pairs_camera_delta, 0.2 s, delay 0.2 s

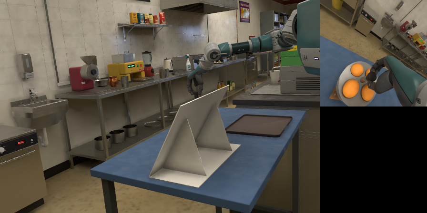R 182 -72 1448, 11 97 20, -71 -6 70, 24, tips 15 26 124, 24 66 125, 6 65 125, -10 43 56, -22 42 51. Base. Camera 440, -9 -98 -20

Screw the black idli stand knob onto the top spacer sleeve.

position x=+0 y=+6 z=+2 grip=-15 thumb thumb_x=+0 thumb_y=+13 thumb_z=-3 index index_x=-1 index_y=-7 index_z=-2 middle middle_x=+0 middle_y=-6 middle_z=-2 ring ring_x=+0 ring_y=-1 ring_z=+0 little little_x=+0 little_y=+0 little_z=+0 | base forward=+0 left=+0 turn_left=+0.0
